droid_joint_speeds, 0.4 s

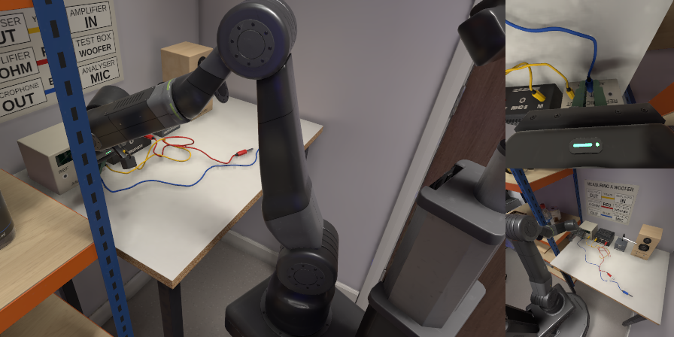R joints -36 25 92 -14 37 26, 556 240 54, 44 14 -89, -31 95 0, 12. Torso joints 307. Camera -209 439 573, 59 -57 -56, -66 -75 7

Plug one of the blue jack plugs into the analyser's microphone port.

[0.03, 0.10, -0.15, 0.04, 0.05, -0.06, 1.00, 0.000]
